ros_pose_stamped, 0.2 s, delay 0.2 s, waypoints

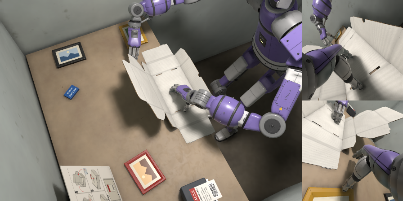R 546 -321 835, 18 2 -98, 37 92 9, 96, tips 15 -12 123, 21 102 126, 5 106 125, -13 107 121. L 448 27 816, 26 -5 -96, 6 100 -3, 96, tips 16 9 123, 20 -97 127, 4 -106 125, -13 -107 122. Base. Camera 835 549 2092, -18 -41 -90, -91 41 0
right_pose: {position: {x: 0.5461, y: -0.3212, z: 0.8348}, orientation: {x: 0.193, y: 0.977, z: 0.028, w: 0.086}}
right_gripper: {position: 0.0960}
right_thumb: {thumb_x: 0.0149, thumb_y: -0.0123, thumb_z: 0.1230}
right_index: {index_x: 0.0211, index_y: 0.1016, index_z: 0.1255}
right_middle: {middle_x: 0.0045, middle_y: 0.1059, middle_z: 0.1251}
right_ring: {ring_x: -0.0126, ring_y: 0.1067, ring_z: 0.1214}
left_pose: {position: {x: 0.4475, y: 0.0267, z: 0.8165}, orientation: {x: 0.025, y: 0.991, z: -0.020, w: 0.133}}
left_gripper: {position: 0.0959}
left_thumb: {thumb_x: 0.0155, thumb_y: 0.0095, thumb_z: 0.1225}
left_index: {index_x: 0.0203, index_y: -0.0967, index_z: 0.1266}
left_middle: {middle_x: 0.0036, middle_y: -0.1062, middle_z: 0.1253}
left_ring: {ring_x: -0.0125, ring_y: -0.1069, ring_z: 0.1215}
base: {forward: 0.0000, left: 0.0000, turn_left: 0.000}

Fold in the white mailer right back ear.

right_pose: {position: {x: 0.5519, y: -0.3203, z: 0.8342}, orientation: {x: 0.195, y: 0.976, z: 0.035, w: 0.090}}
right_thumb: {thumb_x: 0.0153, thumb_y: -0.0127, thumb_z: 0.1227}
right_index: {index_x: 0.0220, index_y: 0.1044, index_z: 0.1242}
right_middle: {middle_x: 0.0046, middle_y: 0.1059, middle_z: 0.1251}
right_ring: {ring_x: -0.0126, ring_y: 0.1069, ring_z: 0.1221}
left_pose: {position: {x: 0.4482, y: 0.0286, z: 0.8045}, orientation: {x: 0.019, y: 0.991, z: -0.019, w: 0.130}}
left_gripper: {position: 0.0924}
left_thumb: {thumb_x: 0.0190, thumb_y: 0.0081, thumb_z: 0.1229}
left_index: {index_x: 0.0196, index_y: -0.0940, index_z: 0.1271}
left_middle: {middle_x: 0.0043, middle_y: -0.1058, middle_z: 0.1249}
base: {forward: 0.0004, left: 0.0000, turn_left: 0.000}
